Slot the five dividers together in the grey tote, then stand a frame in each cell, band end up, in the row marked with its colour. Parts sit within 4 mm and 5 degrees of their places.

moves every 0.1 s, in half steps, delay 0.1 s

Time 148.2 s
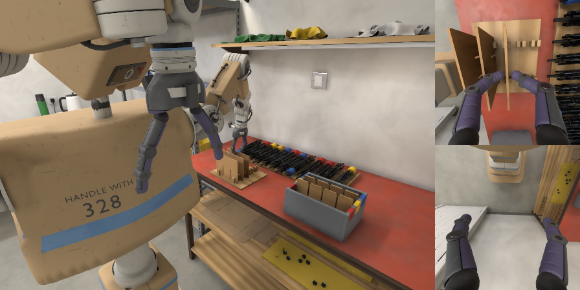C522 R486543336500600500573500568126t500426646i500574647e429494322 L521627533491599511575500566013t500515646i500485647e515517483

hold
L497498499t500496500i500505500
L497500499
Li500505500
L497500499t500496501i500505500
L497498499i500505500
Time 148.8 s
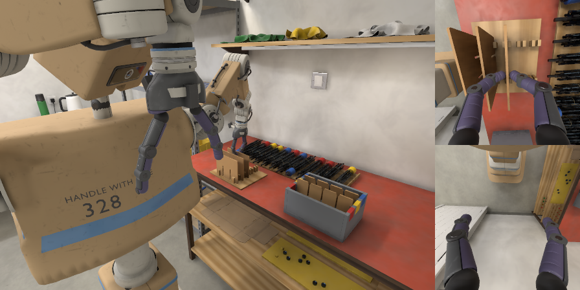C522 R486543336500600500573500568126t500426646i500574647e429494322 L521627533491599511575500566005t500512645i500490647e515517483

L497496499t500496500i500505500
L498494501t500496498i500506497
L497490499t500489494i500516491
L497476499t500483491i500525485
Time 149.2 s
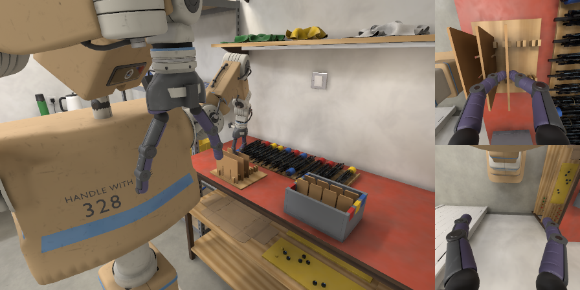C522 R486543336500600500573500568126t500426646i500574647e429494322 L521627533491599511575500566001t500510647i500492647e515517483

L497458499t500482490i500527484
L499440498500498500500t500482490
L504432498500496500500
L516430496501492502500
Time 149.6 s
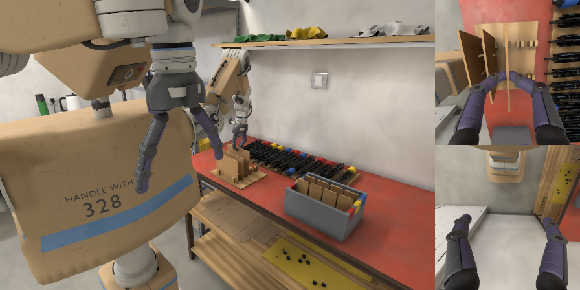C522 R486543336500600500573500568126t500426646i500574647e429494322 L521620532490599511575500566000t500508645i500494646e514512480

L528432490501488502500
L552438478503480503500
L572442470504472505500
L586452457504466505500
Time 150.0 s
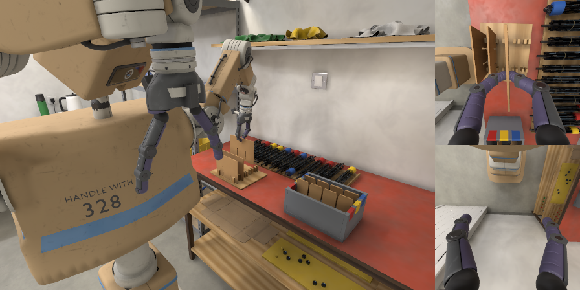C522 R486543336500600500573500568126t500426646i500574647e429494322 L527607530488599512569500572000t500508645i500494646e516505474

L590458451502462504500
L588462446502460504500
L585466438501460502500
L580470432501460502500
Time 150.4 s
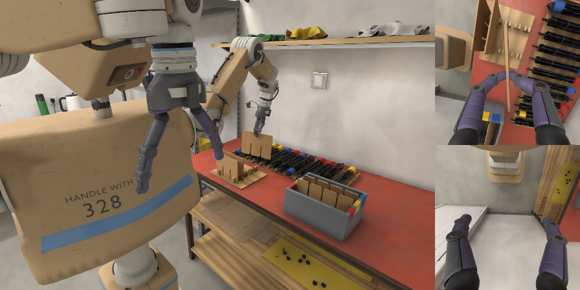C522 R486543336500600500573500568126t500426646i500574647e429494322 L546598520482598510548500588000t500508645i500494646e525504466

L578472428500460500500
L574476423497460499500
L570478418497462497500
L564480414498462496500
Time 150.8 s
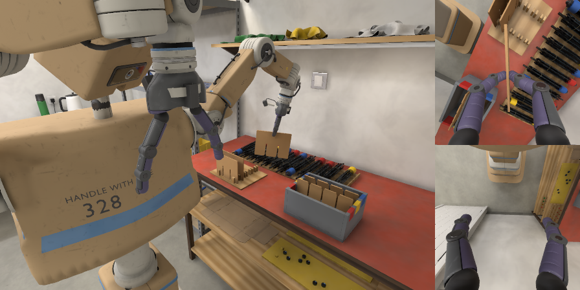C522 R486543336500600500573500568126t500426646i500574647e429494322 L562593505479598505522499598000t500508645i500494646e531505460

L562480411498462496500
L562480411498462496500
L563482408498462496500
L561484409500462496500
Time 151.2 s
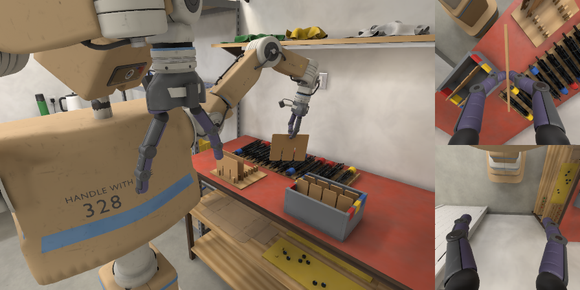C522 R486543336500600500573500568126t500426646i500574647e429494322 L576589487480598499495500600000t500508645i500494646e536505455

L561484409500462496500
L559486408500462496500
L558488406498462496500
L556492407498462496500
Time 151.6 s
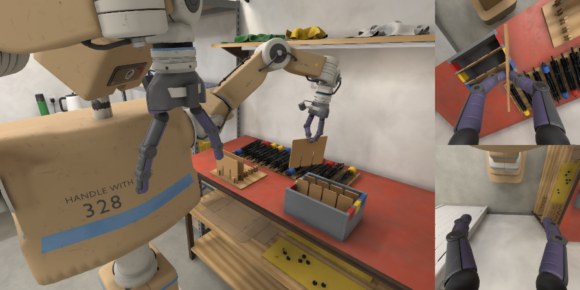C522 R486543336500600500573500568126t500426646i500574647e429494323 L589587468483598496468499595000t500508645i500494646e541508448

L558494406500460496500
L554496408500462496500
L550496412500466496500
L541496426499472498500
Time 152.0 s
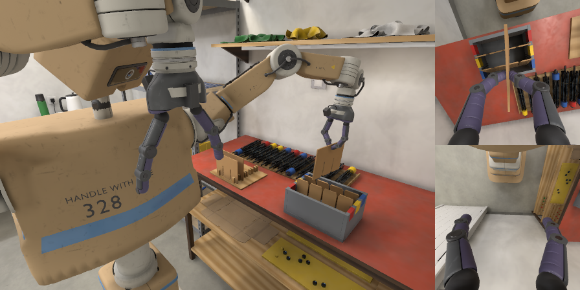C522 R486543336500600500573500568126t500426646i500574647e429494323 L601586448487599492444499583000t500508645i500494646e548513439

L528498449499478498500
L513498475
hold
L496496500499500498500
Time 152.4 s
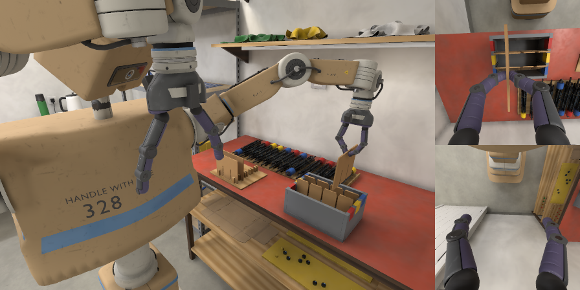C522 R486543336500600500573500568126t500426646i500574647e429494323 L609587437489599491432499573000t500508645i500494646e552518432

hold
hold
hold
hold
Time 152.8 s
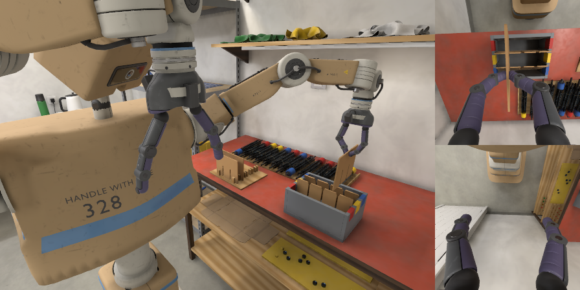C522 R486543336500600500573500568126t500426646i500574647e429494323 L609586437489599490432500573000t500508645i500494646e552517432

L494496500
hold
L494496500
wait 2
L490512498502500495500
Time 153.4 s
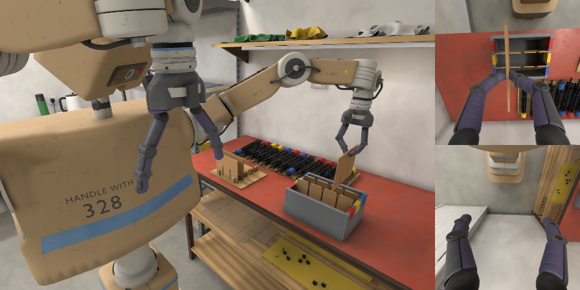C522 R486543336500600500573500568126t500426646i500574647e429494323 L608586437489599490432500573000t500508645i500494646e552517433

L487526495504500490500
L486532493504500490500
L489528494503500492500
L492528497
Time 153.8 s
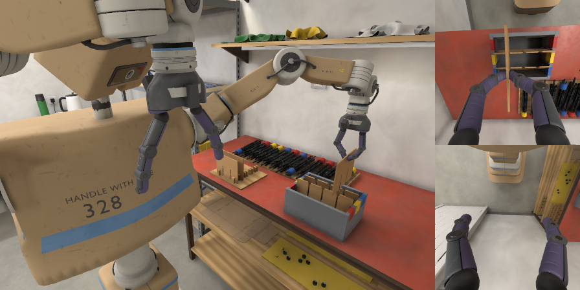C522 R486543336500600500573500568126t500426646i500574647e429494323 L607591436494600492432502573000t500508645i500494646e549515437

L496526500
L496524500
L496520500
L494516500
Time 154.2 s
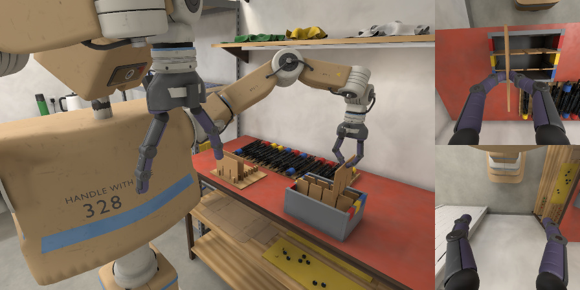C522 R486543336500600500573500568126t500426646i500574647e429494323 L607598436496600493432502573000t500508645i500494646e550516440

L494512500
L493508499499500498500
L491506495
L491506495
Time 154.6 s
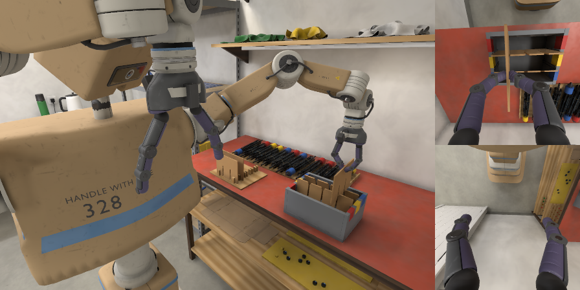C522 R486543336500600500573500568126t500426646i500574647e429494323 L607601435496600493432503573000t500508645i500494646e550518442

L492508497
L496512502
L497518503499500503500
L500524506497500503500
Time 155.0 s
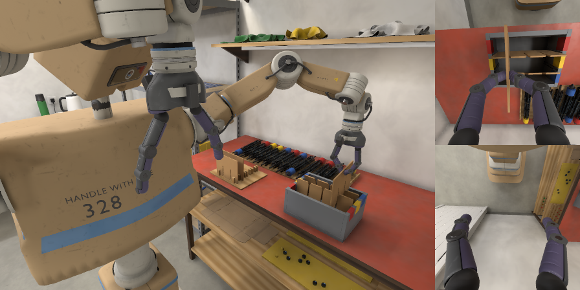C522 R486543336500600500573500568126t500426646i500574647e429494323 L606604435496600493432503573000t500508645i500494646e550519443

L503530507493500505500
L506532508493500505500
L503528507493500505500
L500518506
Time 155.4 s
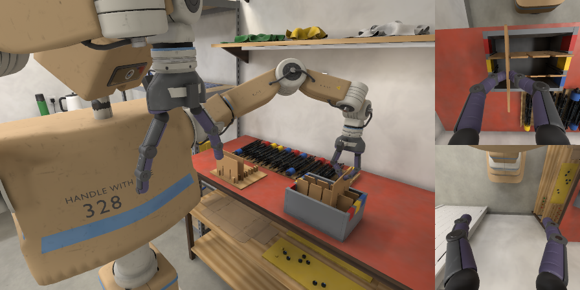C522 R486543336500600500573500568126t500426646i500574647e429494323 L607610436493599490432503573000t500508645i500494646e553524442

hold
hold
hold
L499518503
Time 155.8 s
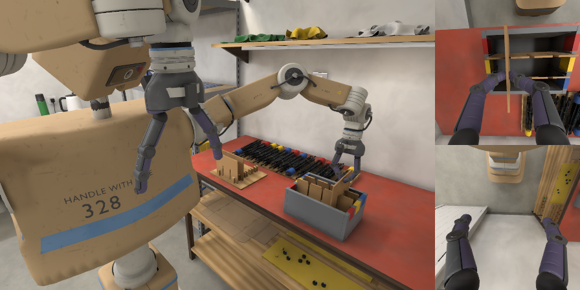C522 R486543335500600500573500568126t500426646i500574647e429494323 L608612436491599488432503573000t500508645i500493646e554527442

L498536501
L496550502
L496552502
L496542502
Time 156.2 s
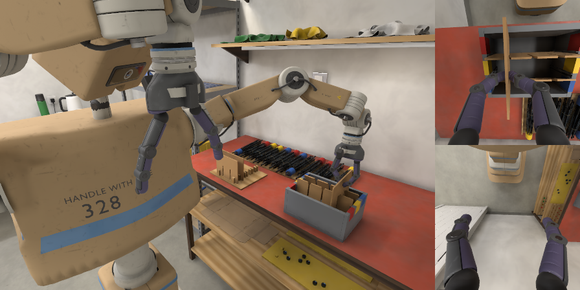C522 R486543336500600500573500568126t500426646i500574647e429494323 L608618437491599488432503573000t500508645i500493646e555530442

L496532502
L494524500
L496518500
L496512500
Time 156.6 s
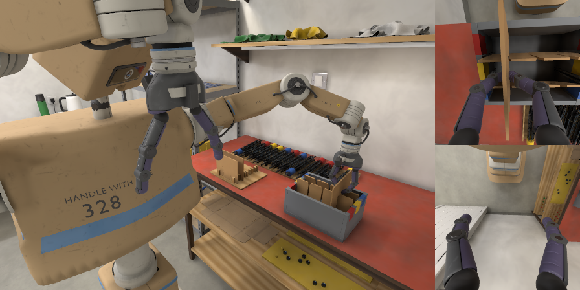C522 R486543336500600500573500568126t500426646i500574647e429494323 L608625437492599488432503573000t500507645i500493646e556534443

hold
hold
L496492500
L494480500
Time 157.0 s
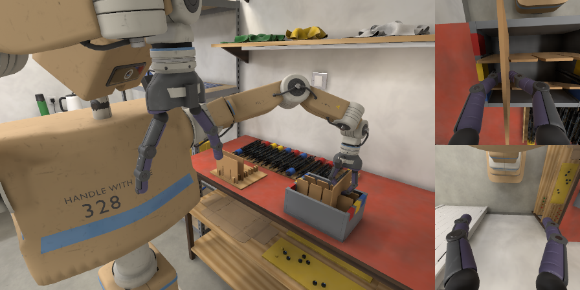C522 R486543336500600500573500568126t500426646i500574647e429494323 L608626437492599488432503573000t500508645i500494646e556535443

L496464500
L495448498
L493442499
L493444499
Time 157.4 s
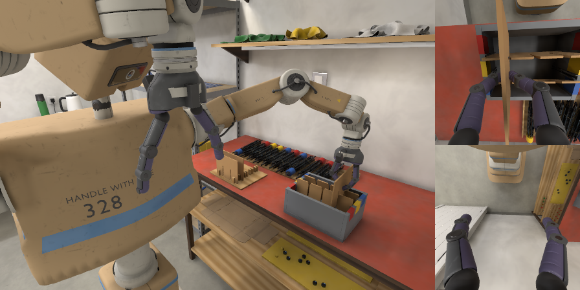C522 R486543336500600500573500568126t500426646i500574647e429494323 L608619437492599488432503573000t500508645i500494646e555531443

L496446500
L496446502
L496448500
L494454500
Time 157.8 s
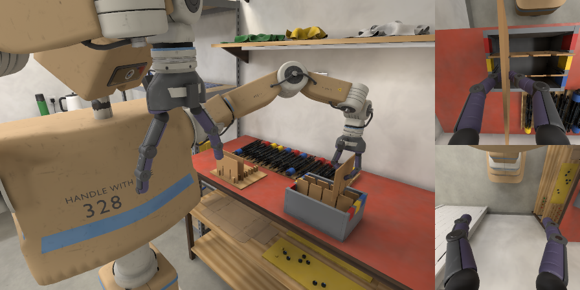C522 R486543336500600500573500568126t500426646i500574647e429494323 L608608437492599488432503573000t500508645i500493646e554525442

L494470500
hold
L496496500
Lt500483492i500527484
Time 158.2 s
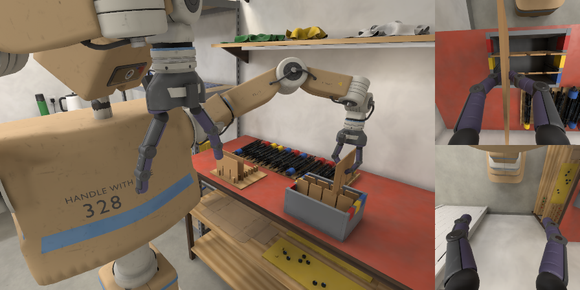C522 R486543336500600500573500568126t500426646i500574647e429494323 L608604437492599488432503573000t500508645i500493646e553522441

hold
hold
L484476504501502497500
L473460514504506494500e476460515
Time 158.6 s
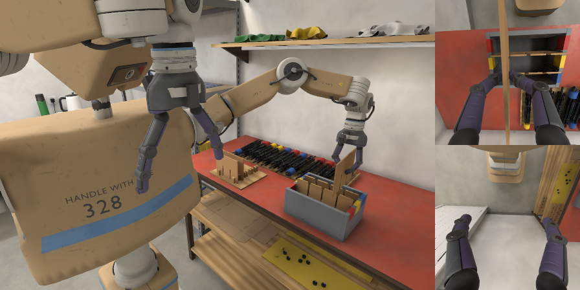C522 R486543336500600500573500568126t500426646i500574647e429494323 L608604437492599488432503573000t500508645i500494646e553522440

L458454524507514491500e461446532
L443460535509518490500e451446544
L436466544509522490500
L432474555508526492500
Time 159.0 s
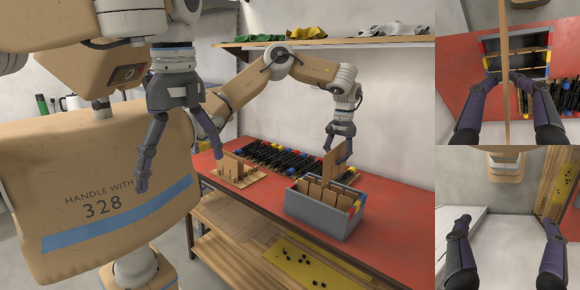C522 R486543336500600500573500568126t500426646i500574647e429494323 L600596442497600493439504579000t500508645i500494646e545512448

L429484569505532496500
L428494581503538497500
L432506590500538500500
L434514595500540504500
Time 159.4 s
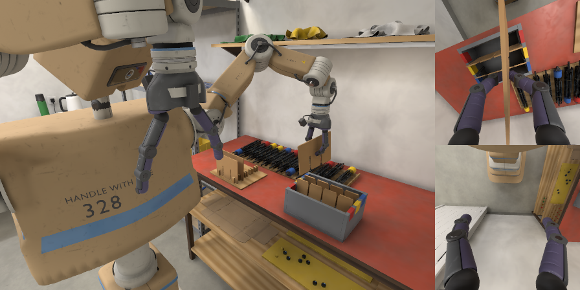C522 R486543336500600500573500568126t500426646i500574647e429494322 L586594457500600496460504591000t500508645i500494646e532506461

L438518596500540506500
L440520595500540506500
L440520595500540506500
L439518593500540506500e491500508
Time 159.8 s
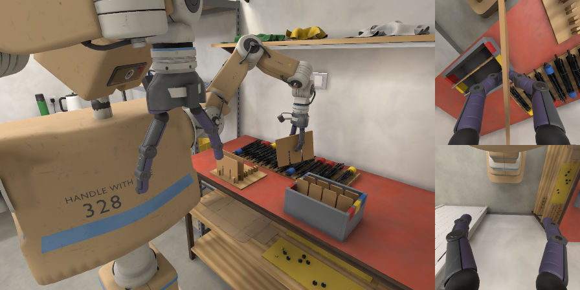C522 R486543336500600500573500568126t500426646i500574647e429494322 L574598477495600495486504599000t500508645i500494646e524506468

L438520596502540506500e494504507
L439520593502540506500e499508509
L437524592502540506500
L436526590502540506500
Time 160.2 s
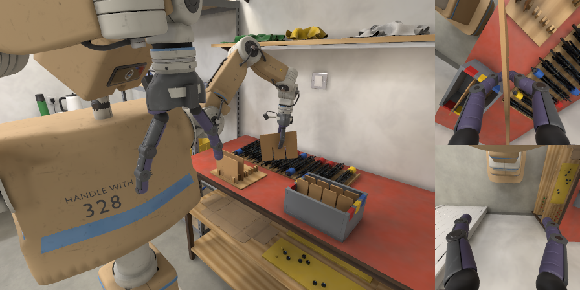C522 R486543336500600500573500568126t500426646i500574647e429494322 L562603496490599497514504599000t500508645i500494646e522506471

L434528586502540506500
L434528584504540505500
L431532583504540505500
L432534581505540507500
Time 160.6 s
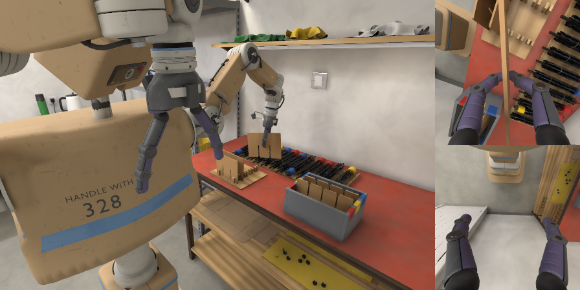C522 R486543336500600500573500568126t500426646i500574647e429494322 L550610514486599502541504591000t500508645i500494646e521510475

L429534580505540507500
L428538576505538507500
L433542567506536504500
L444546556505530502500
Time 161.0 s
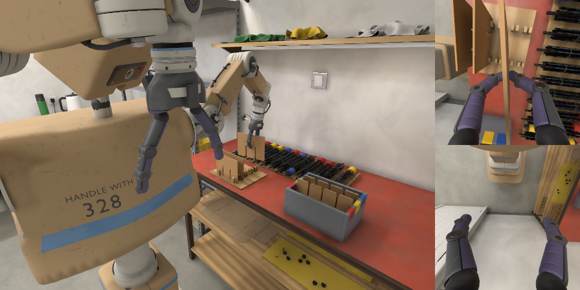C522 R486543336500600500573500568126t500426646i500574647e429494322 L536618531483598508564505577000t500508645i500494646e520516480

L460548539503522503500
L475550524503514501500
L487546510
L493536503
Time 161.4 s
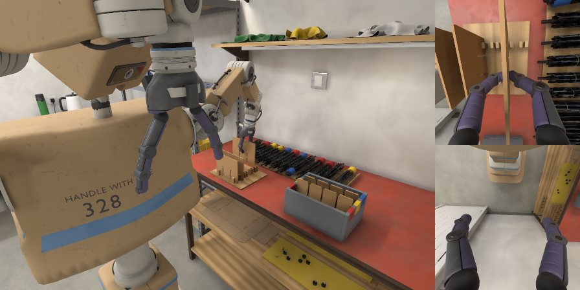C522 R486543336500600500573500568126t500426646i500574647e429494322 L529629538484598512574504567000t500508645i500494646e520524485

L496522500503500501500
hold
hold
hold
